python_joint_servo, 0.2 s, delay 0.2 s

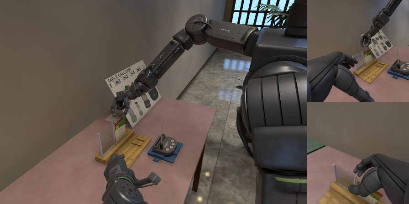R joints 101 22 -138 87 13 -6 145, 591 -27 191, -10 53 -84, 98 19 1, 29, tips 13 19 105, 20 60 106, 5 60 106, -9 34 55, -18 33 50. L joints -21 25 15 125 79 -61 -20, 379 196 181, 9 -61 -78, -87 35 -36, 81, tips 13 10 103, 18 -89 104, 3 -89 105, -11 -90 102, -24 -88 86. Torso joints 830. Base. Camera 121 520 630, 43 -77 -47, -88 -48 0
right.servo_j([1.763, 0.391, -2.417, 1.521, 0.226, -0.099, 2.531])
right.gripper.move(0.029)
right.move_thumb(0.013, 0.019, 0.105)
right.move_index(0.020, 0.060, 0.106)
right.move_middle(0.005, 0.060, 0.106)
right.move_ring(-0.009, 0.034, 0.055)
right.move_little(-0.018, 0.033, 0.050)
left.servo_j([-0.370, 0.437, 0.258, 2.175, 1.385, -1.059, -0.354])
left.gripper.move(0.081)
left.move_thumb(0.013, 0.010, 0.103)
left.move_index(0.018, -0.089, 0.104)
left.move_middle(0.003, -0.089, 0.105)
left.move_ring(-0.011, -0.090, 0.102)
left.move_little(-0.024, -0.088, 0.086)
torso.move(0.830)
base.move(0.000, 0.000, 0.000)

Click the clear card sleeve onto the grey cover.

right.servo_j([1.684, 0.293, -2.360, 1.383, 0.425, -0.163, 2.462])
left.servo_j([-0.371, 0.436, 0.258, 2.173, 1.386, -1.058, -0.358])
torso.move(0.831)
